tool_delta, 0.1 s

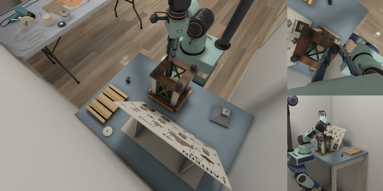R 98 480 470, -1 100 -1, -16 1 99, 34. Base. Camera 698, -5 88 47, 100 6 0

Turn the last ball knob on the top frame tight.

R500499500500500450466 B500500500
